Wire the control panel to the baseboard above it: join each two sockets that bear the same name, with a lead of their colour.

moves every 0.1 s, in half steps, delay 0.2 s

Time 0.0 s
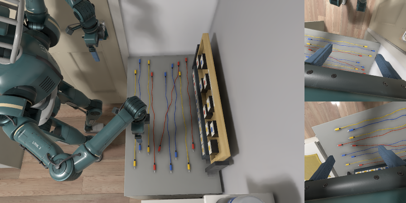C565 R482722321501600500502500600110e424682275 L434697408500600500502500600110e383616456

hold
B500497501
B500491502
B501482504
B501476505
B501472506
B501473506
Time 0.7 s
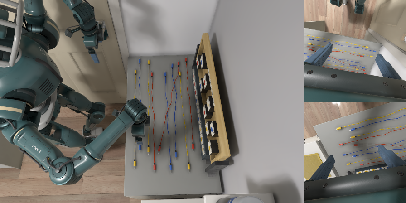C565 R482722317501600500501500600110e425682272 L434697403500600500501500600110e383616453

B501478505
B501486503
hold
hold
hold
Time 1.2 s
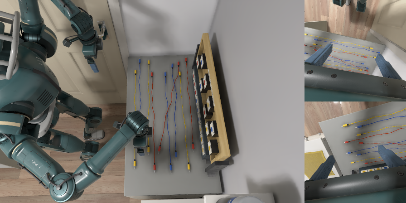C565 R484722307501600500499500600110e427682261 L434696393500600500499500600110e382616441

hold
hold
hold
hold
hold
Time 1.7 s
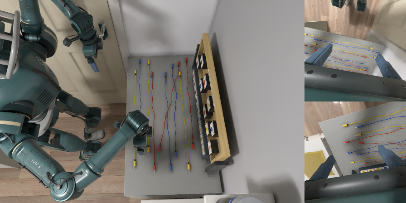C565 R484722308501600500499500600110e427682261 L434697394500600500499500600110e382616441

L500502500500502500500
L502504500502506500500
L502506498504510501500
L505510497504514501500
L505516497506520501500e526508503
L507518497508526502500e534512505
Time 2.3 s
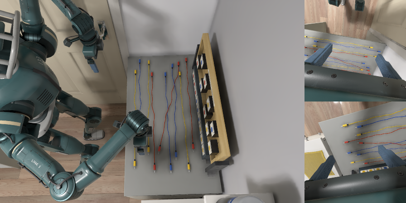C565 R484722308501600500499500600110e427682261 L434697393500600502504498600110e383616440

L509522496508532502500e536514504
L509524494508536502500e539516500
L512526492508540502500e545518501
L515528489508546502500e551522503
L517532487508550502500e553528501
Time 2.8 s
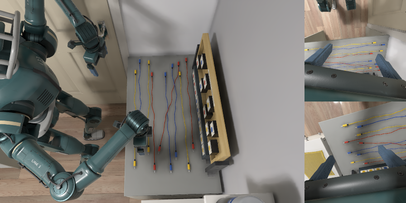C565 R484722308501600500499500600110e427682261 L437703392500600509533491594110e392619441

L518532483508552502500e555534501
L521534478506556501500e559540502
L522534474504558501500e561544503
L525536469502560498500e561550503
L526536465501562496500e561556503
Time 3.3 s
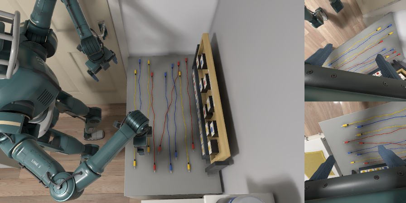C565 R484722308501600500499500600110e427682261 L442712387504599515574487566110e407627441

L527536459499562496500e559564502
L530534455497562493500e557570502
L531532451496562491500e554576503
L532528447494560489500e550580505
L534526448493558486500e546588504
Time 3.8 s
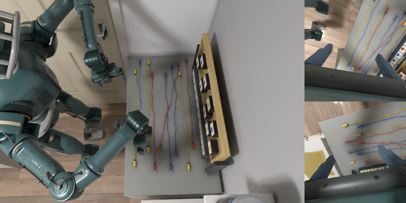C565 R484722308501600500499500600110e427683261 L449721377516598509597483514110e423643442

L537524449491554484500e540594506
L541522453492548482500e534598505
L544518458492544480500e526598503
L546516465492540478500e518600504
L549516472493534476500e510608508
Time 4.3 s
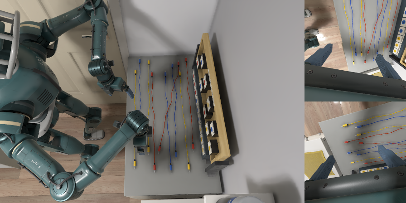C565 R484722308501600500499500600110e427682261 L459728363530595491589469467110e435668443

Re500498500 L555516483495526474500e503608507
L556518498497520475500e493606505
L557522512501514476500e486604507
L558526525505510477500e478600506
L553530530507508475500e471600502
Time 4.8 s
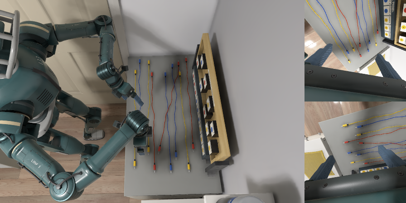C565 R484722308501600500499500600110e427682261 L474732359546586477568450447110e437697444

L547528528510508473500e466598497
L539526527514508472500e461594490
L534526532516506473500e456588487
L530528543518502475500e452582488
L525534556521498480500e447578489
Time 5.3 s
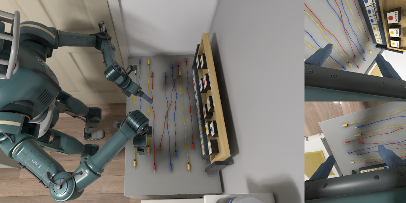C565 R484722308501600500499500600110e427682261 L487740366563575480551441437110e429723444

L519536563526494483500e445570488
L512540570527492487500e441564488
L504542577529490490500e439560489
L497544583530488494500e439552491
L490546584531488498500e441546489
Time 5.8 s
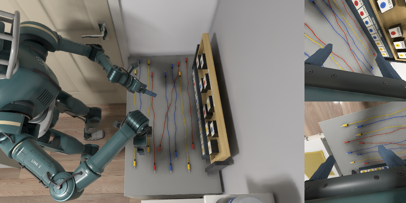C565 R484722308501600500499500600110e427682261 L492750383574567498545449426110e414743441

L485542581531488500500e443538490
L481542578532488503500e445534490
L476538575530490504500e448528493
L473536570527490506500e452524494
L472530564525490507500e457520493
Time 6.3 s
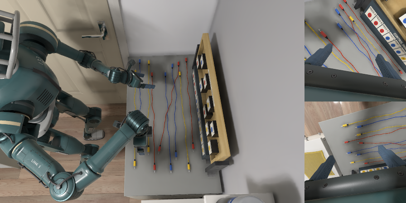C565 R484722308501600500499500600110e427682261 L489762406573564525553472420110e398755438

L474526556523492509500e462516494
L475524548519494508500e466514495
L477520540517494506500e472510496
L481514533513494505500e478508497
L485510523509496504500e484504497
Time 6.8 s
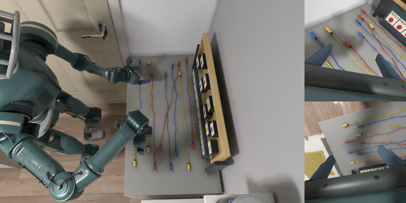C565 R484722308501600500499500600110e427682261 L481770422566561544560493420110e387761437

L491506514505498503500e490502498
hold
hold
L500500500
hold
R501502506504500499500
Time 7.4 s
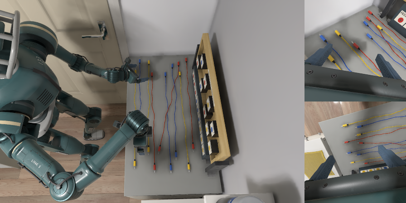C565 R484722308501600500499500600110e427682261 L479772426563560549562500421110e383762437

R503506517508500500500
R503512525513500499500
R505514536519500498500
R505516546525502497500
R506514557531504498500
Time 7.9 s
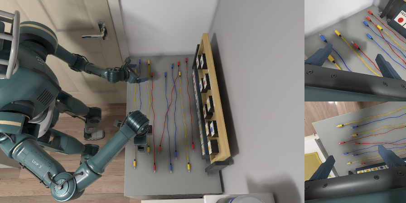C565 R485724312502600507499493600110e428684261 L479772426563560549562500421110e383762437

R505514564535504497500
R507510571542506497500
R507504575547510498500
R508498577551512501500
R512488578555516501500
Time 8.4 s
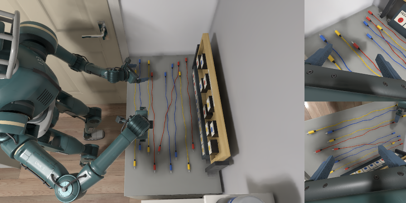C565 R486727329505592539503461592110e428691260 L479772426563560549562500421110e383762437

R517478575559520502500
R521466564563524503500
R526458552566530506500
R532454540566532508500
R537452530567536510500
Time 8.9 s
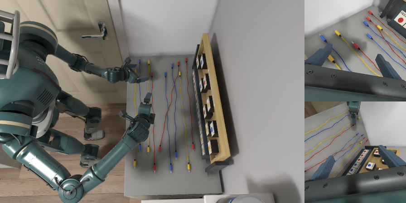C565 R491722349516559580518419556110e425704260 L479772426563560549562500421110e383762437

R540454523567536512500
R539462519565536514500
R537470518562536517500
R536480514559538521500
R534490505559538523500
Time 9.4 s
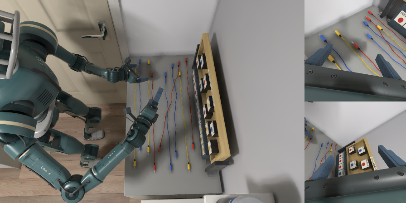C565 R501710356541507591536407491110e420720261 L479772426563560549562500421110e383762437

R532502493558540527500
R531516478557542529500
R530532465556542532500e473554533
R526546456554544534500e470554535
R517556448548546535500e469548532
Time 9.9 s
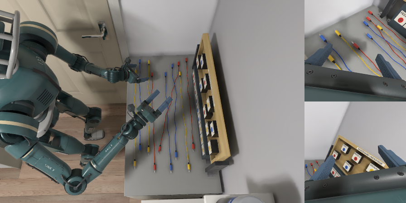C565 R510711354574477564540439432110e415735269 L479772426563560549562500421110e383762437

R508566442544548536500e469544532
R499570436540550535500e469540532
R489572434536550532500e469538530
R479572434530548531500e469532530
R471570435526548530500e471530529
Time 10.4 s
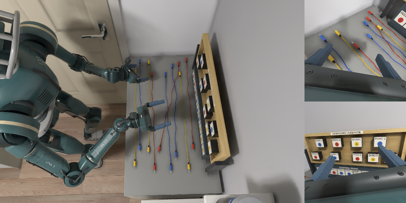C565 R512727339598487516514486402110e406748278 L479772426563560549562500421110e383762437

R462570437524546532500e471526529
R452570445522544531500e472524527
R445568450518542530500e474520525
R440568455516540530500e475520523
R437564460514538530500e475518523
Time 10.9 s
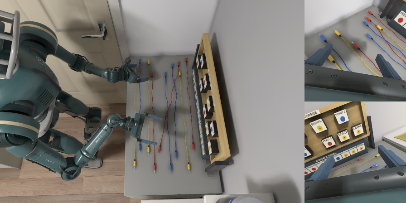C565 R501747322595517474473508404110e398755285 L479772426563560549562500421110e383762437

R436556466513534527500e477514522
R436552474511530527500e477512520
R437546478509528524500e480512518
R441538481508524522500e482510517
R448534485506522520500e485508513
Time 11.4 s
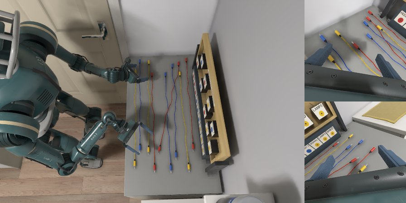C565 R484763313575544450442508419110e391760291 L479772426563560549562500421110e383762437

R453528490506518518500
R460522494505514515500
R468516495504512511500
R478510495503508507500
R488506498501504504500
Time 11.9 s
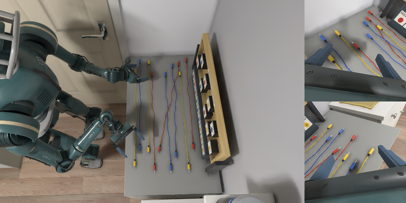C565 R471771310557558442428501431110e386762294 L479772426563560549562500421110e383762437

hold
hold
hold
B503499501
R500500500 B511495506
B524489512
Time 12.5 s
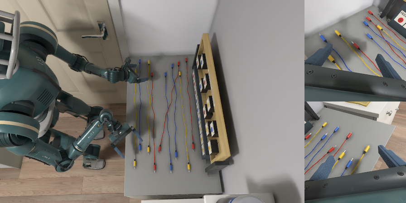C565 R469772310554560441426500433110e385763295 L479772426563560549562500421110e383762437

B537482519
B547478523
B552476526
B554475527
B551476526
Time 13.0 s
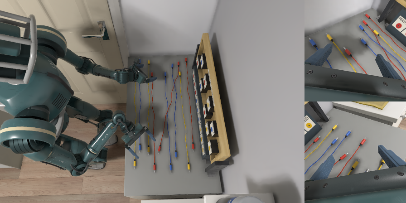C565 R489772309557560444430500428110e404763290 L492772426560560553566499425110e394762432

B545479523
B535484518
B523490512
B510496505
hold
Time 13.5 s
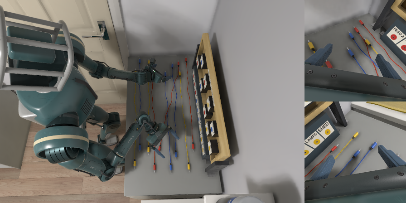C565 R519772311562560449437500423110e436763284 L511772427555560558573500431110e414762424

hold
hold
hold
hold
hold
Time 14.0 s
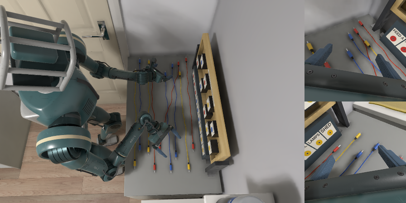C565 R519772311562560450437500422110e439763284 L512772428555560558573500431110e416762424

E494505
E477520
E458536
E453540
E466529
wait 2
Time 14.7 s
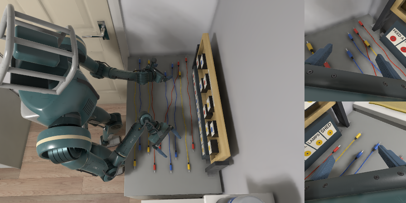C565 R520772311562560450437500422110e440763284 L512772428555560558573500431110e416762424

hold
hold
hold
hold
R511502506500504500460 L511502508500500500460
R524506514500510500460 L523504520500500500460
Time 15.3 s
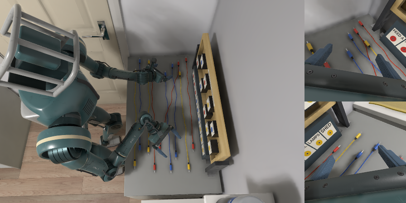C565 R520772311562560450437500422110e440763284 L512772428555560558573500431110e416762424

R544512526500516500460 L542510537500500500460
R561518534500524500500 L559514550500500500460
R574520543500528500500 L571516558500500500460
R578522545500528500460 L575516563500500500460
R567526537502526500460 L576514565500500500467
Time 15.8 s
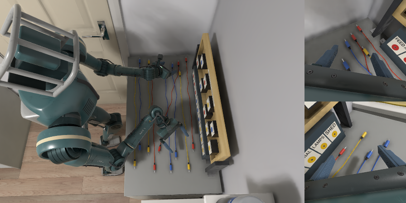C565 R531775317554560441426500433104e448760295 L523774437555560558573500432079e421760426

R548532528502520500460 L575516563
R526534516500512500460 L562522553
R507530505500504500465 L546530540
R500518500 L527532523
R500508500 L509530506
